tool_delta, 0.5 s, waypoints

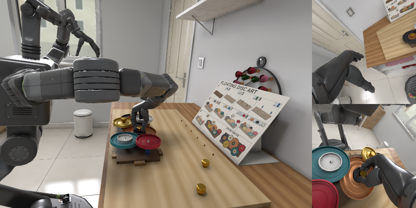R -49 300 668, 0 100 -1, -81 1 58, 18, tips 15 31 125, 24 62 126, 7 64 125, -10 40 59, -21 40 54. L -413 24 1061, 0 100 0, -89 0 -46, 96, tips 15 12 123, 21 -106 124, 4 -106 125, -13 -107 122, -28 -104 102. Base. Camera 372, 2 27 96, 100 -7 0

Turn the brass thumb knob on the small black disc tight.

R502500500499500616485t503521493i498488496m499490496r499502497l500501497 L500501500500500500500 B500500500
